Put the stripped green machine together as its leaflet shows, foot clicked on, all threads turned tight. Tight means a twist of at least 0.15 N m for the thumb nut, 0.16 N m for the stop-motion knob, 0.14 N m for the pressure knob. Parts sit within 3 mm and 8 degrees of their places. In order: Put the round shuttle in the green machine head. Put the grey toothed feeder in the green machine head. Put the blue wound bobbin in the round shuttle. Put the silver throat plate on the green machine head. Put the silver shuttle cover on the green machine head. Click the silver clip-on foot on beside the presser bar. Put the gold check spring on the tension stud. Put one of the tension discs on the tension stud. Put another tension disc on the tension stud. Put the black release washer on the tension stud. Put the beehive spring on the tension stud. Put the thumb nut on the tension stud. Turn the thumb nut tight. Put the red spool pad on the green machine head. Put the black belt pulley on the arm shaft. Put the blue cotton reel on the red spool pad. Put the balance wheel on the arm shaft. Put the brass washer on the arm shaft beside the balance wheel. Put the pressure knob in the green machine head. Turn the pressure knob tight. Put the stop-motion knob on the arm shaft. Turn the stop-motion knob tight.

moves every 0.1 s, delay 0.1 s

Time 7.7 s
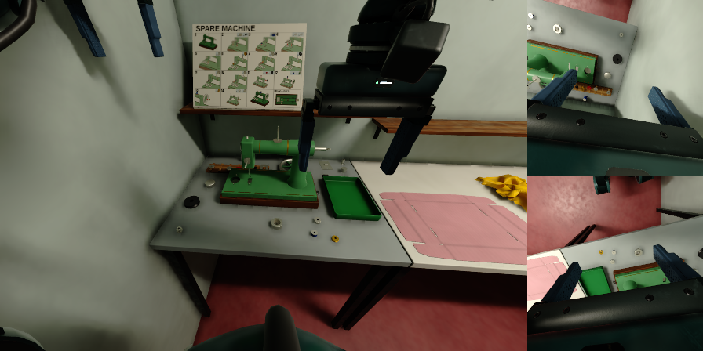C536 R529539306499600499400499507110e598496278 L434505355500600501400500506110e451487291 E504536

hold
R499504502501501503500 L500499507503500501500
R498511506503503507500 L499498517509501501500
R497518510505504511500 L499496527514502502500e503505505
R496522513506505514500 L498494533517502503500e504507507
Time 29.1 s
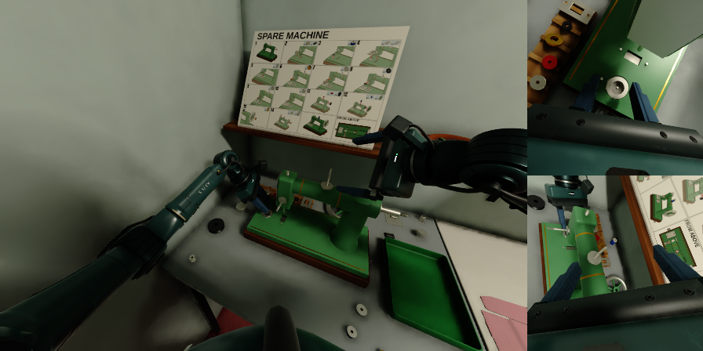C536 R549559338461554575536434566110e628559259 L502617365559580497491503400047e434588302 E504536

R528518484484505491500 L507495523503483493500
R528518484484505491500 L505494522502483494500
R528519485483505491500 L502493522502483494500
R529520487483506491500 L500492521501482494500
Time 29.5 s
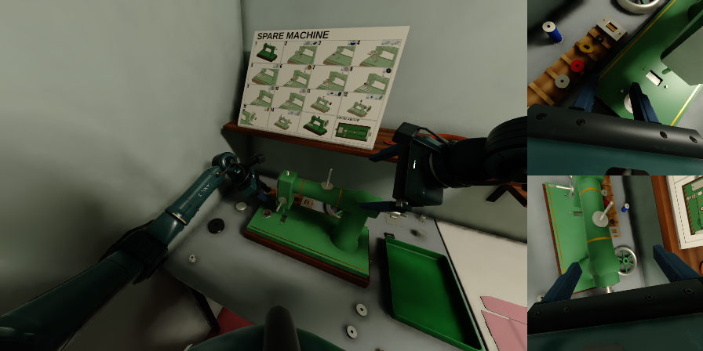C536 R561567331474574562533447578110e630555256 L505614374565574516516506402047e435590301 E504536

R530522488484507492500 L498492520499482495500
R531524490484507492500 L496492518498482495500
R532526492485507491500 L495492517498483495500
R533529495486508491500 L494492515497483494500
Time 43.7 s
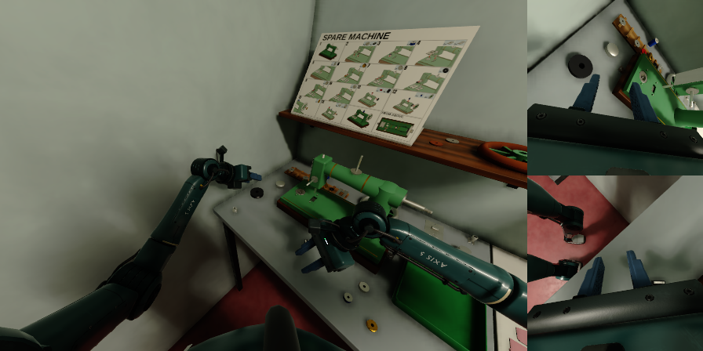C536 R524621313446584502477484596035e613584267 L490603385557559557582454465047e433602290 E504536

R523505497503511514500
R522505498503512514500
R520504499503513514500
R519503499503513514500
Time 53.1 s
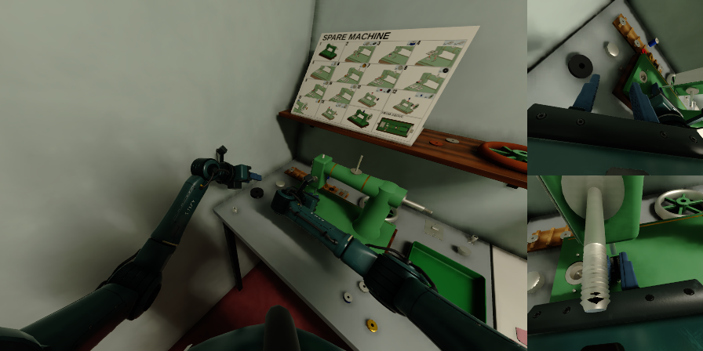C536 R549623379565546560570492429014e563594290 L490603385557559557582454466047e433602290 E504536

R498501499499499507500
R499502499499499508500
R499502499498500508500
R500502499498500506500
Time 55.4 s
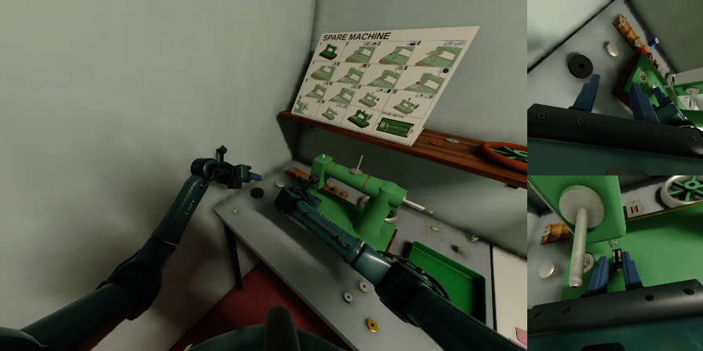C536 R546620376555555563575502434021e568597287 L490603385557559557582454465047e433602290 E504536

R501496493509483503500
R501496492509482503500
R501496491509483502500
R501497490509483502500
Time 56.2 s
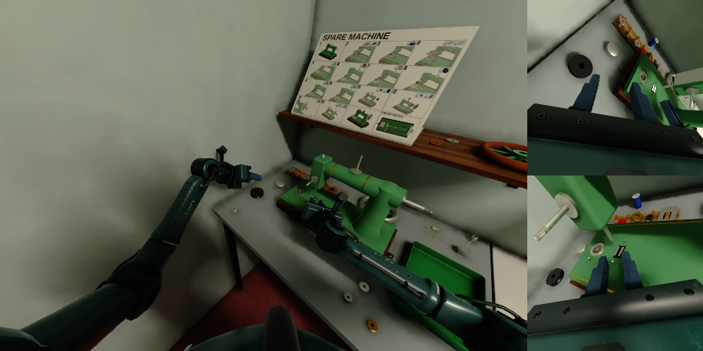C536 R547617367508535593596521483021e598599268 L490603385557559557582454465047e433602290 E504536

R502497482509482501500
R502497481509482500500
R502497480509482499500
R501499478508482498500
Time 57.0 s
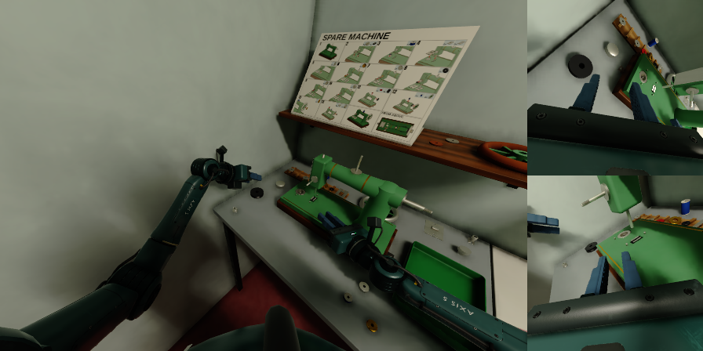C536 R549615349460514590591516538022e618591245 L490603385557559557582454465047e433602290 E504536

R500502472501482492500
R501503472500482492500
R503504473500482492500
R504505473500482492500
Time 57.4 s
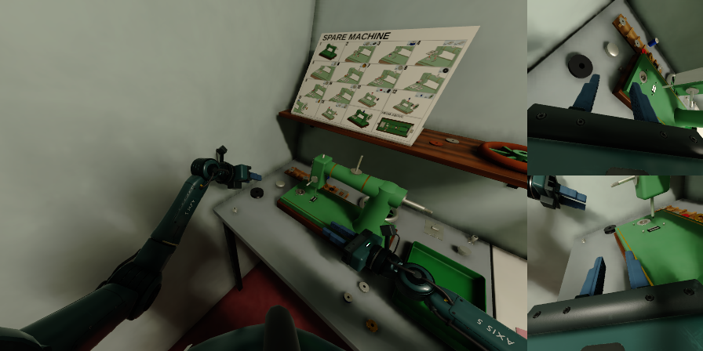C536 R549616337439518577579507561031e619591232 L490603385557559557582454465047e433602290 E504536

R505504474499482492500
R506505474498483491500
R507506475498483491500
R506506475497483491500
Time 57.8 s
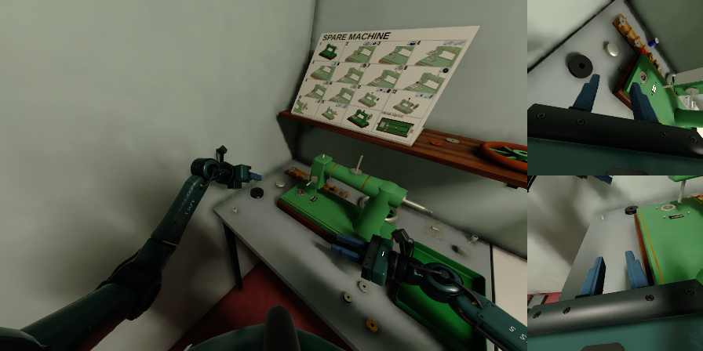C536 R551618327426526561563500577031e620589225 L490603385557559557582454465047e433602290 E504536

R506506476496483490500
R506506476496483490500
R506506477496484490500
R506506477496484489500
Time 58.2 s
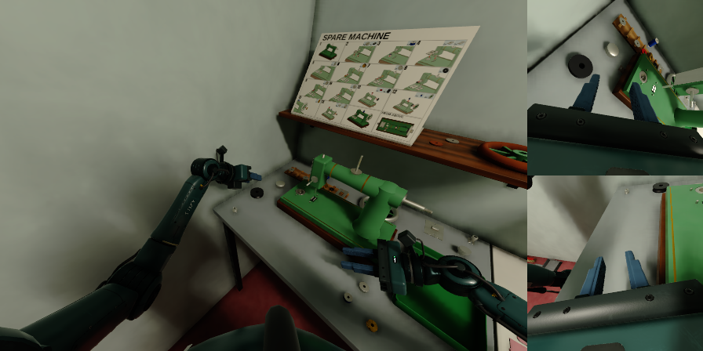C536 R554620317417540540542496591031e625581226 L490603385557559557582454466047e433602290 E504536

R505506478496485488500
R505508478496485488500
R504508478495485488500
R503508480495487488500
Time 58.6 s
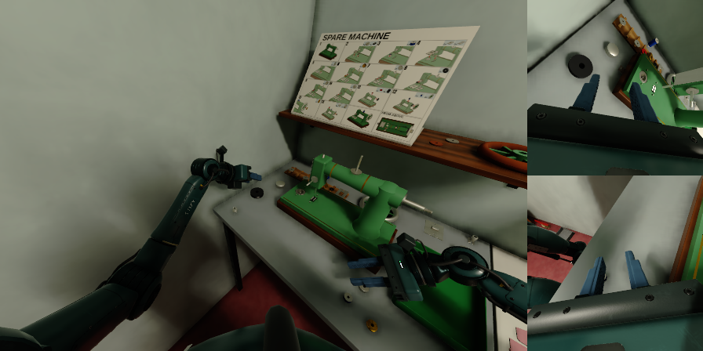C536 R556623306419557516517497598031e629574229 L490603385557559557582454466047e433602290 E504536

R502509482496489489500
R500510485497491491500
R499510490498494493500
R499506495
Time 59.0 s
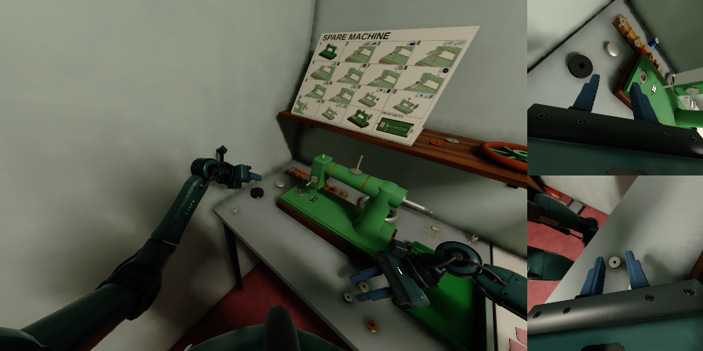C536 R557627299427569501502501600031e630572233 L490603385557559557582454466047e433602290 E504536

hold
R500500500
hold
R499501501
R496506500500499500500
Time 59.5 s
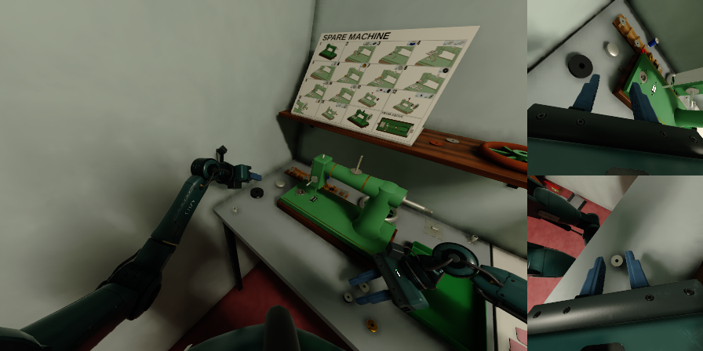C536 R557628298429570500501501600031e629573233 L490603385557559557582454466047e433602290 E504536

R494511499
R493514500
R494513500
R496510500
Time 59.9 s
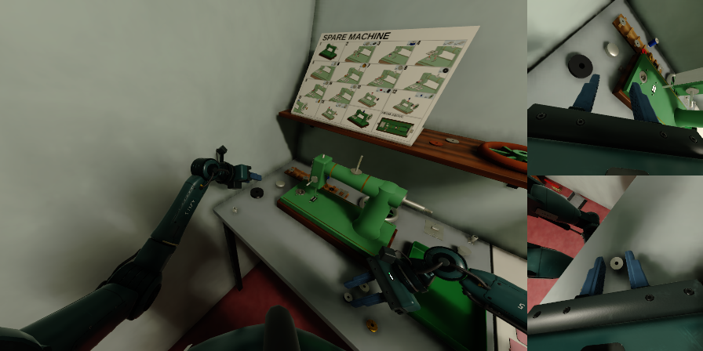C536 R554633298429570499500501600031e628577234 L490603385557559557582454466047e433602290 E504536

R497508500
R498505500
hold
hold
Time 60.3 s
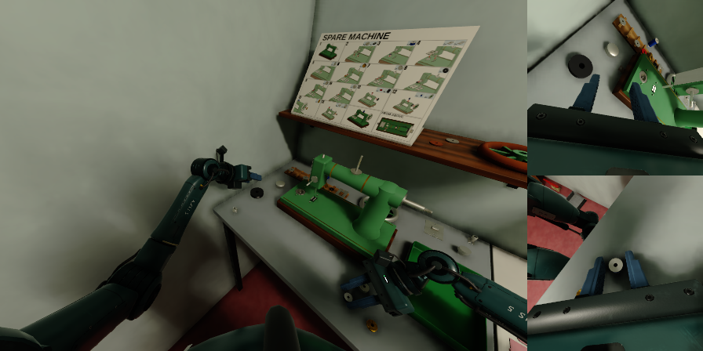C536 R553636298429570499500501600031e627579234 L490603385557559557582454466047e433602290 E504536

R500500500500500500478
hold
hold
hold
hold
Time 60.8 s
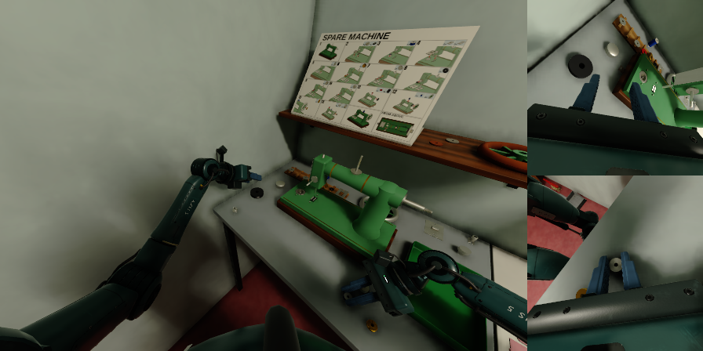C536 R553636298429570499500501600019e626579234 L490603385557559557582454466047e433602290 E504536

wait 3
R503487500
R505475502498502501500
R501467509493506502500
R496466515488509504500
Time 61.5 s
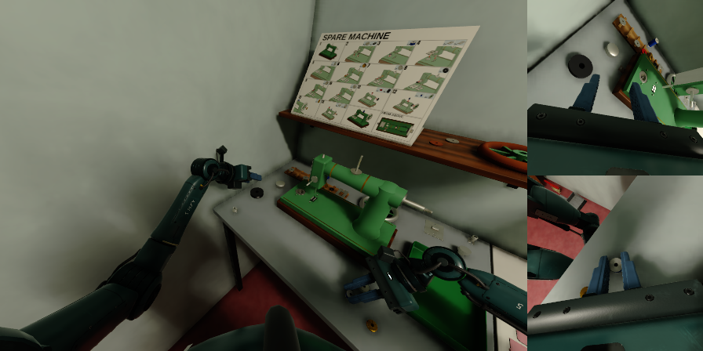C536 R554630298428570499501502600018e628576234 L490603385557559557582454466047e433602290 E504536

R492466520486511504500
R491468521486512504500
R489469523487512503500
R488470524486513503500
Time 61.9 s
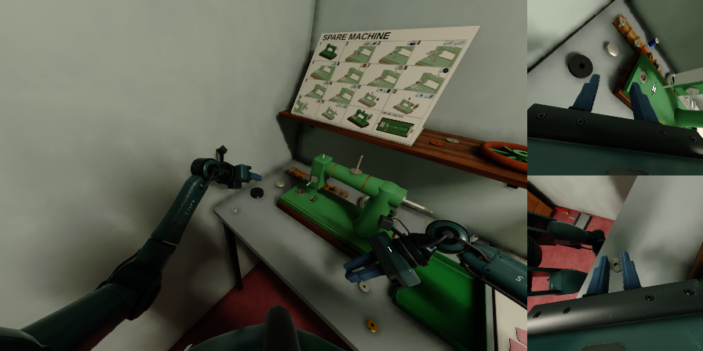C536 R552616306425566498515521597018e627577240 L490603385557559557582454466047e433602290 E504536

R487473525486513502500
R486474526486513501500
R485475527487513500500
R486477527487514500500
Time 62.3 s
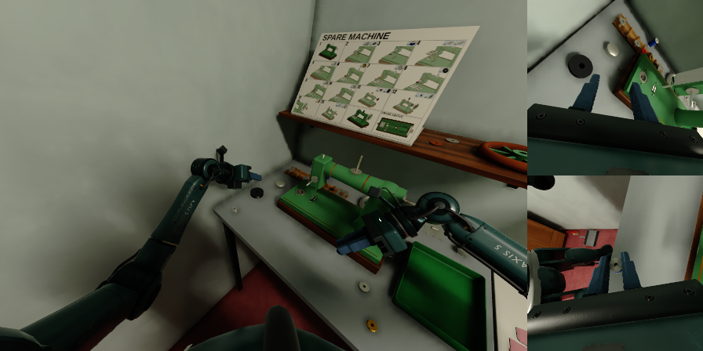C536 R547606315422563498529538588018e623580252 L490603385557559557582454466047e433602290 E504536

R485478528487514499500
R485479529488514497500
R485481529488514496500
R485484528488515496500
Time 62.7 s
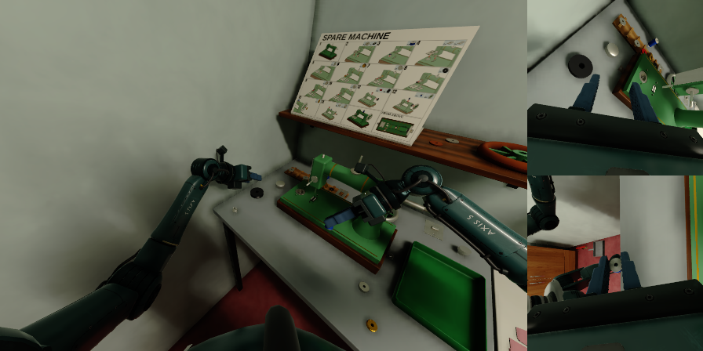C536 R539595328424565501547555569018e617580265 L490603385557559557582454466047e433602290 E504536

R486486528489515495500
R486487528490515494500
R486489528491515493500
R486491527492515493500
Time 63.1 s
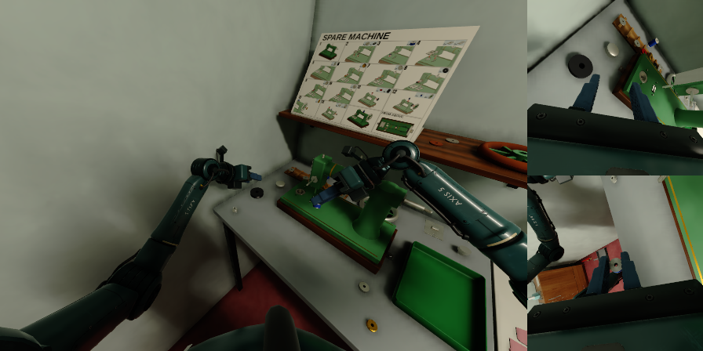C536 R533589340429571505564560548018e610576278 L490603385557559557582454466047e433602290 E504536

R487493527492515492500
R488495526493515491500
R489497525494515491500
R490499524495516490500
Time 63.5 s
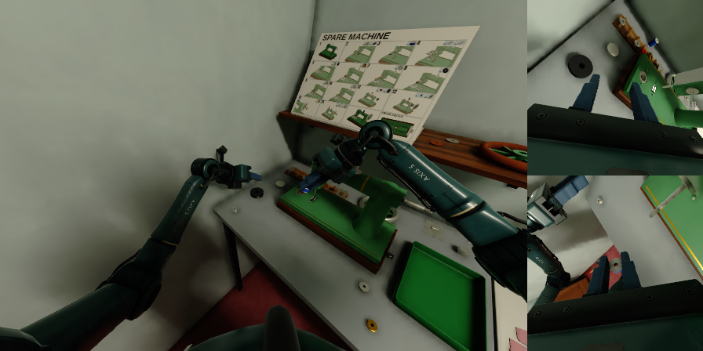C536 R528586351440579510579556525018e602570289 L490603385557559557582454466047e433602290 E504536

R491500524496516490500
R492502522498515489500
R492504522498515489500
R493506521499515489500
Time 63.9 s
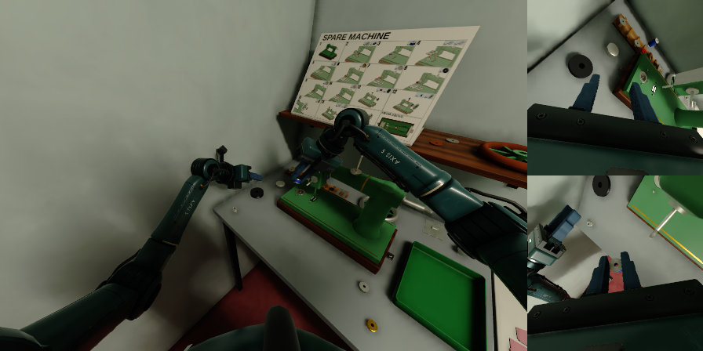C536 R524586361456588517590544503018e592564298 L490603385557559557582454466047e433602290 E504536

R495508520500515488500
R497510519501515488500
R498511518502515488500
R500512518503514488500
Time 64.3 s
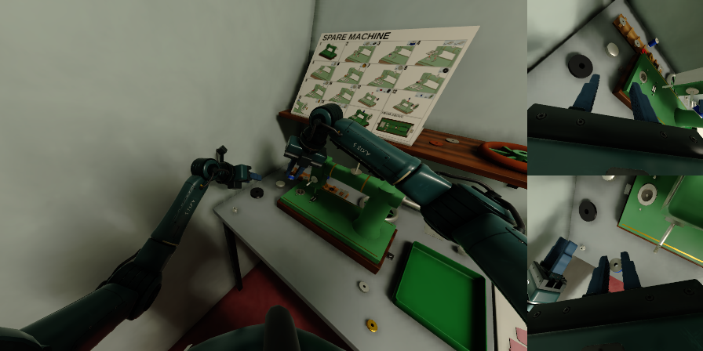C536 R521589370476594523594528482018e582559303 L490603385557559557582454466047e433602290 E504536

R502513516504513489500
R503515516505514489500
R504516515506514488500
R506517514507513488500
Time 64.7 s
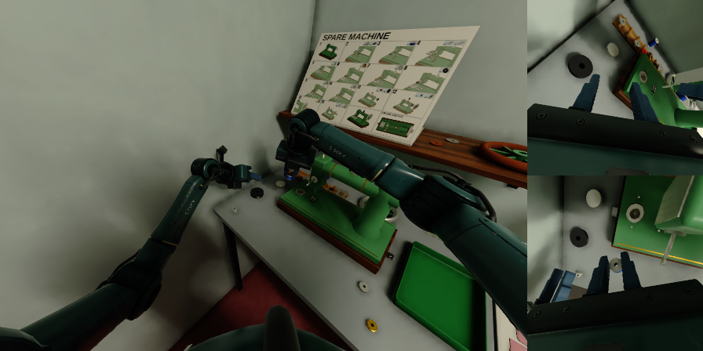C536 R522595377498595531592514464018e574557306 L490603385557559557582454466047e433602290 E504536

R508518513508513488500
R510519513508512489500
R512520512509512489500
R515521511510511489500
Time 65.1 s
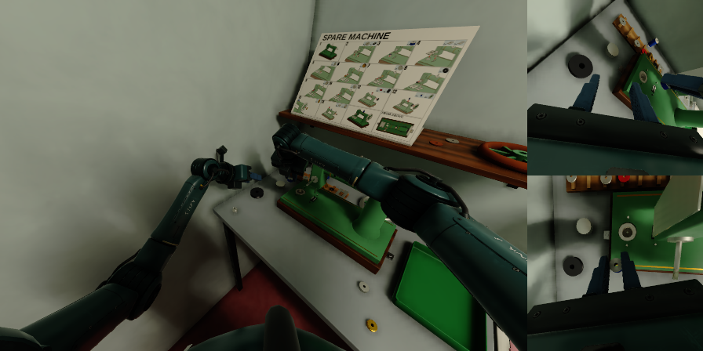C536 R524601382518590539586504449018e566558307 L490603385557559557582454466047e433602290 E504536

R516520510510510490500
R516520509509509491500
R514517507508507493500
R512513505506505495500e495502500
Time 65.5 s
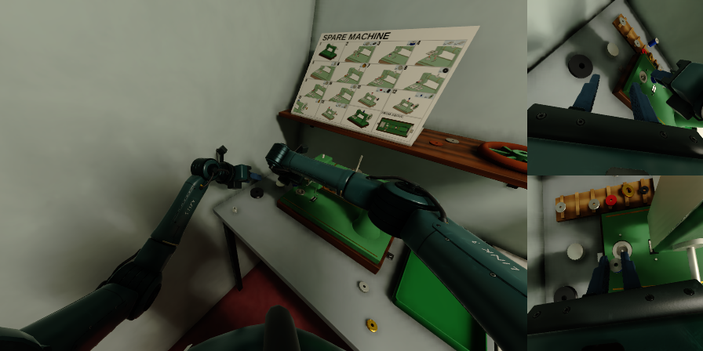C536 R531611387540579547576499435018e561562307 L490603385557559557582454466047e433602290 E504536

R507507502503503497500e497498501
R503502501
hold
hold
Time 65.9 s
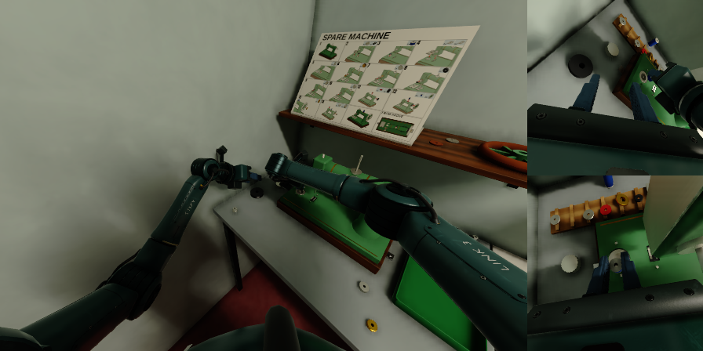C536 R535615389546574549573499432018e559562307 L490603385557559557582454466047e433602290 E504536

R504503501502501499500
R507508503504502498500e497502501
R509511506503502498500e495499500
R507510507e494499500
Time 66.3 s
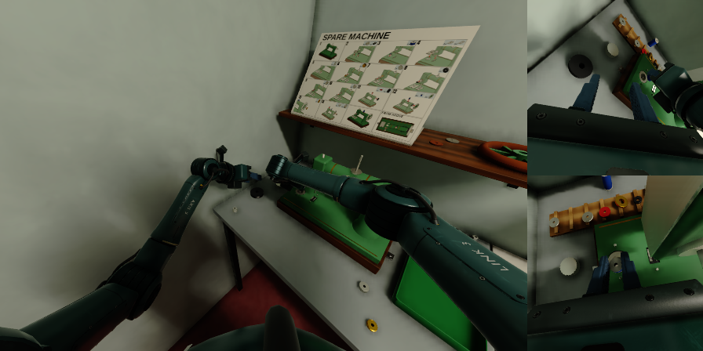C536 R537616389548572550572500430018e559562307 L490603385557559557582454465047e433602290 E504536

R504506505
hold
hold
hold
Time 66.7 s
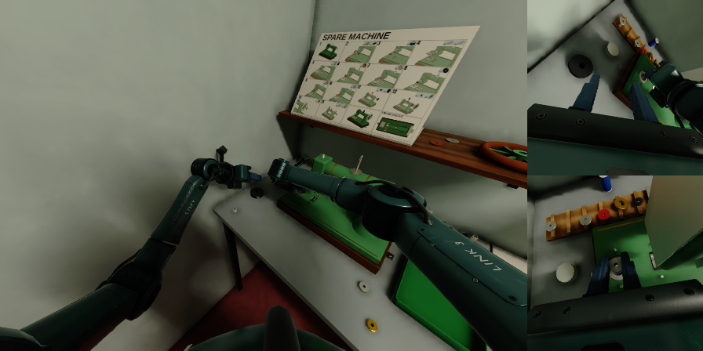C536 R538619392549571550571500430018e557562307 L490603385557559557582454466047e433602290 E504536

hold
R500502500
R500504500
R500505500
R500505500
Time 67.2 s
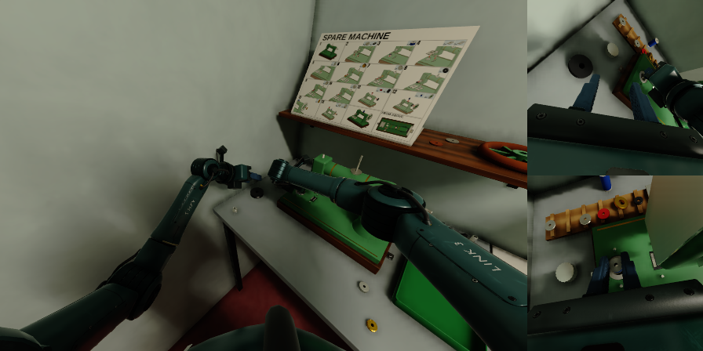C536 R538620392549571550571500430018e557563307 L490603385557559557582454466047e433602290 E504536

R500505500
R500505500
R500505500
R500504500
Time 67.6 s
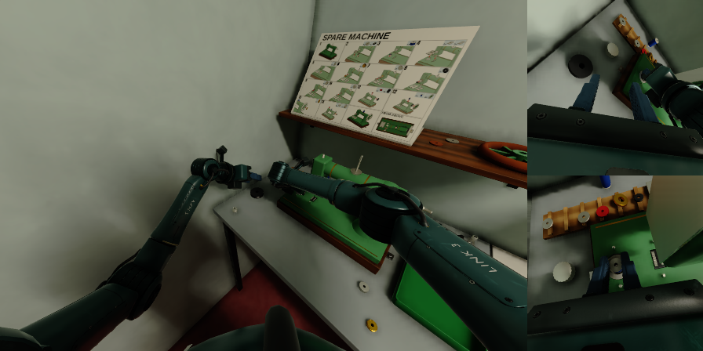C536 R538622392549571550571500430018e556564306 L490603385557559557582454466047e433602290 E504536

hold
hold
hold
R500500500500500500510
R500500500500500500507
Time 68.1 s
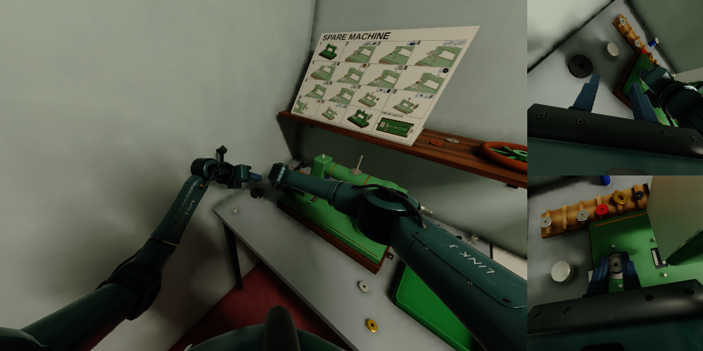C536 R538623391549571550571500430018e556564306 L490603385557559557582454466047e433602290 E504536

hold
hold
hold
hold
L501501487499504502500
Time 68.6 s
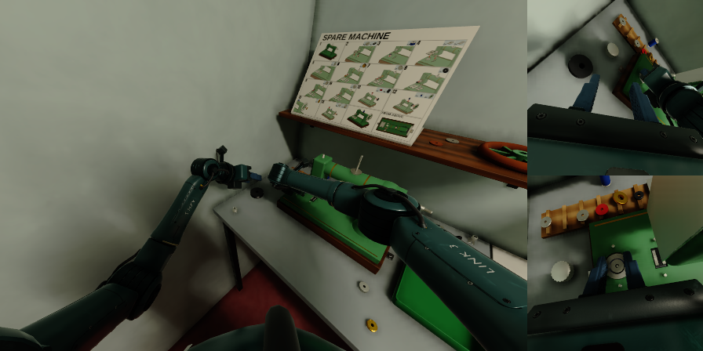C536 R538623391549571550571500430025e556564306 L490603385557559557582454466047e433602290 E504536

L501502474499508504500
L501504461499511506500
R499498499 L501506455499513508500
R494489494 L501506451501513509500
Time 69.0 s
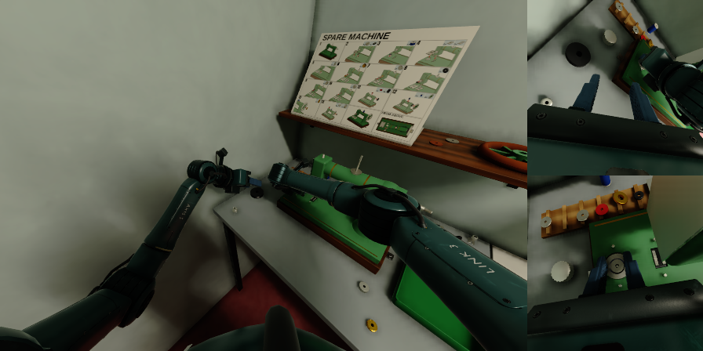C536 R538623391549571550571500430025e556564306 L490604375559563551581458458047e429604287 E504536

R488481488499499501500 L502506450502514509500e484509481
R479481476495498504500 L503506449503514510500
R473485464492496507500 L503506449504513511500
R480485457489495509500 L504506450504513511500
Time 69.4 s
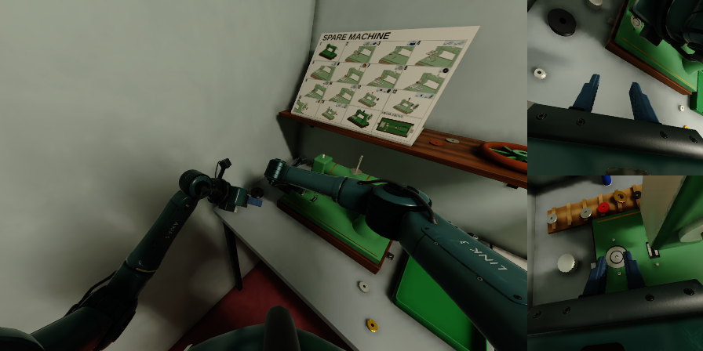C536 R535618388548572550572500431025e560561307 L491606357559569542577468444047e422607279 E504536

R493483455487495511500 L504506452502513511500
R507481456487495513500 L504507455500512510500e492502491
R517481458487495514500 L502506460500510509500e495502493
R524481459487495514500 L501505468499508508500e497500496
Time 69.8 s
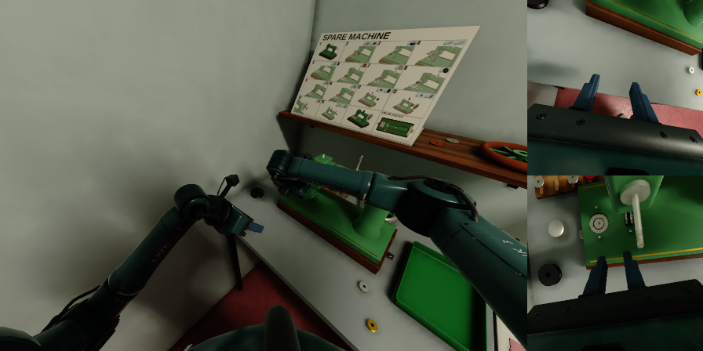C536 R528611370533585540577500436025e576559305 L493609336555576535569483429047e416608274 E504536

R528482459488494514500 L500503476499506506500
R529483460489493514500 L500502487499503503500
R529483460490493514500 L500501495
R527483462492494514500
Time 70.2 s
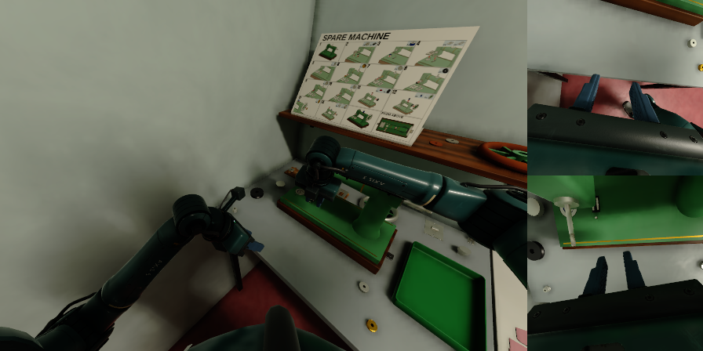C536 R539603353512596527582506442025e598558296 L493611324550582529562489423047e415608272 E504536

R524485466494494513500
R519488472496494511500
R514491479497495509500
R508495489
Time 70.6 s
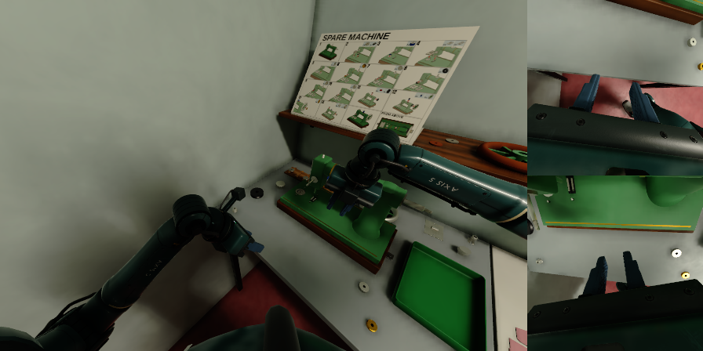C536 R550595336489598517585518450025e615557282 L493611323550582528562489423047e415608272 E504536

hold
hold
R500500500
hold
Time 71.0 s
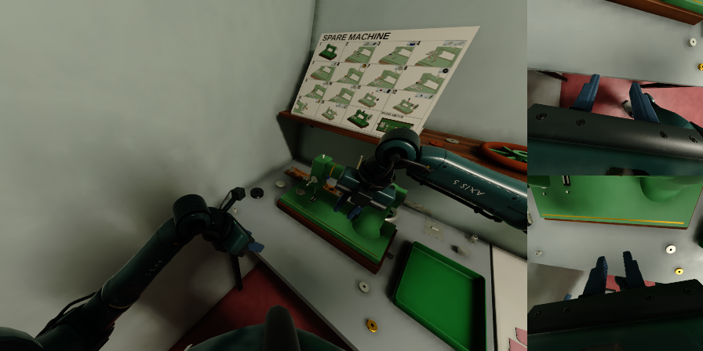C536 R552594333485598516585521452025e618557278 L493611323550582528562489423047e415608272 E504536

hold
B500500498
B501502492
B503504482
B505506472
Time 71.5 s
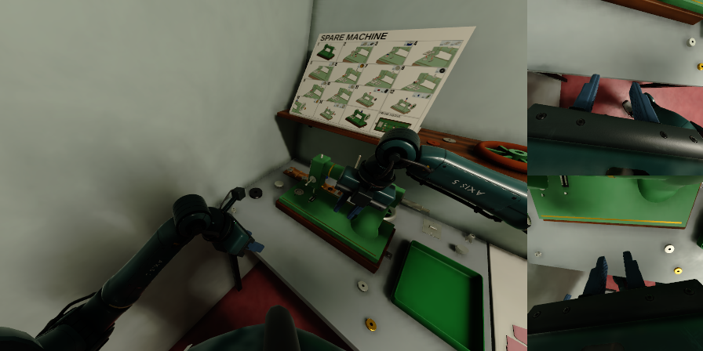C536 R552594333485598515585521452025e617557279 L493611323550582528562489423047e415608272 E504536

B507507464
B508509456
B509511447
B510512440
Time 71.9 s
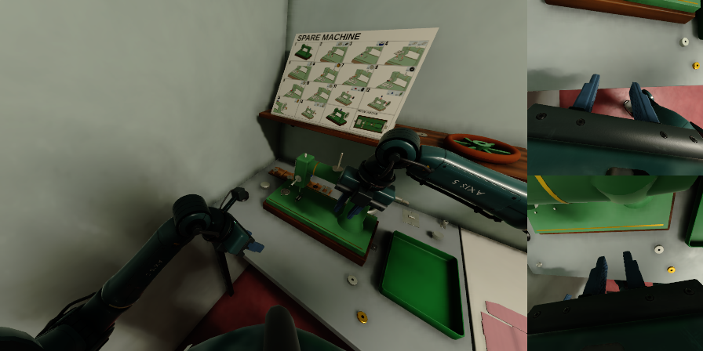C536 R552594333485598515585521452025e617557280 L493611323550582528562489423047e415608270 E504536

B512513433
B513515428
B514516424
R499500500 B514516420
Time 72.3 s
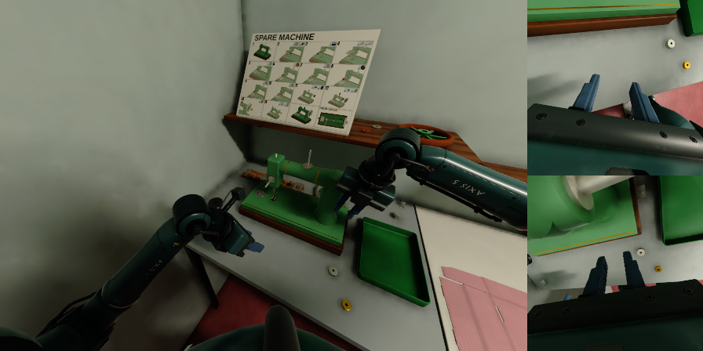C536 R552594333485598515585521452025e617557281 L493611323550582528562489423047e415608269 E504536

B515516418
B515516416
B515516417
B515516417
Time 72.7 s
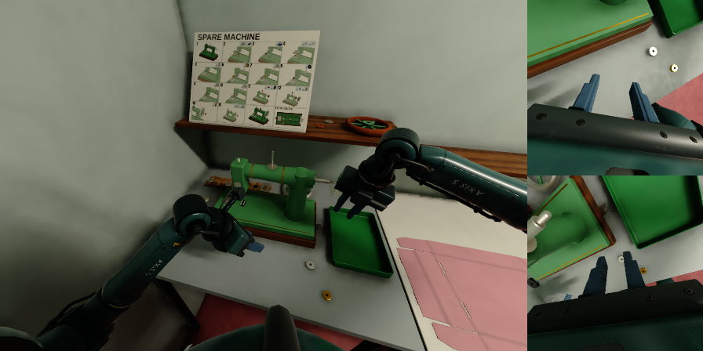C536 R552594333485598515585521452025e617557281 L493611323550582528562489423047e415608269 E504536

B514516420
B514516422
B513515426
B512514432
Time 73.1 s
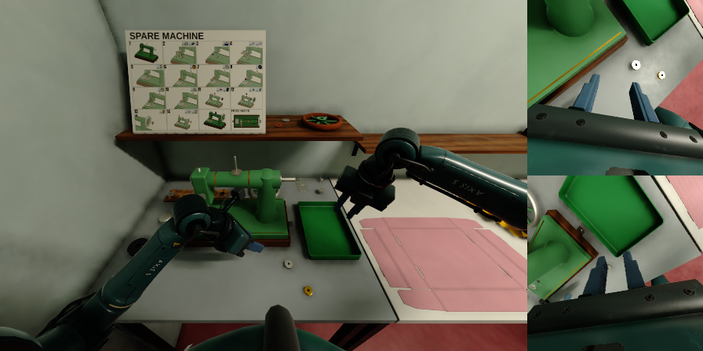C536 R552594333485598515585521452025e618557278 L493611323550582528562489423047e415608272 E504536

B511512439
B510511445
B508509453
B507508461
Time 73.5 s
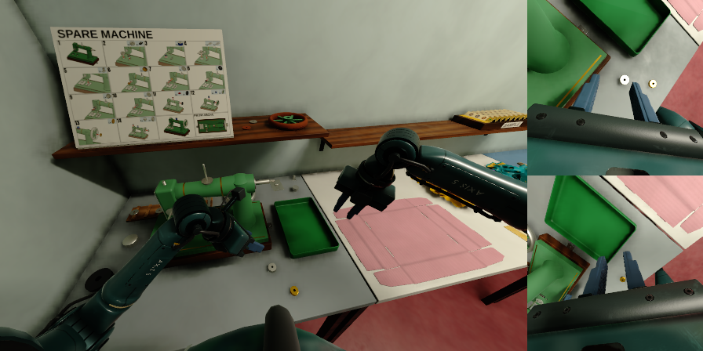C536 R552594333485598515585521452025e617557280 L493611323550582528562489423047e415608270 E504536

B505506471
B503504480
B501502489
hold
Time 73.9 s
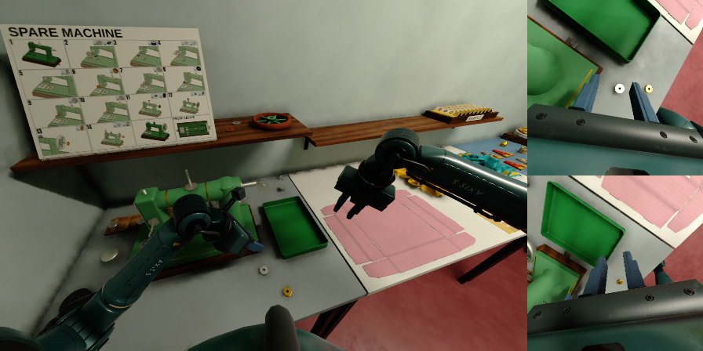C536 R552594333485598515585521452025e618557279 L493611323550582528562489423047e415608272 E504536

hold
hold
L492489500500501498500
L483476499501501497500
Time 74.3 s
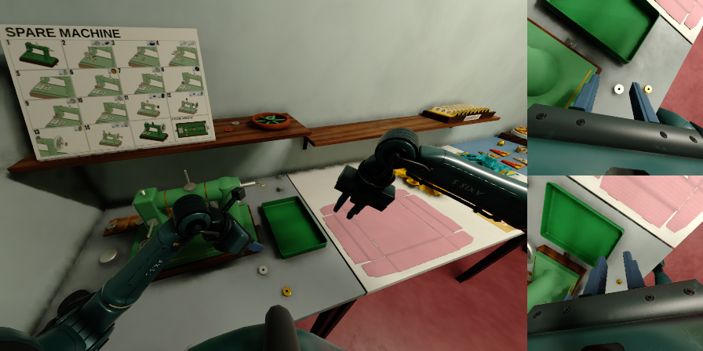C536 R552594333485598515585521452025e618557278 L493611323550582528562488423047e415608272 E504536

L475466499501501495500
L471462499501501494500
L468460499502501494500
L467460499503501495500e481488499
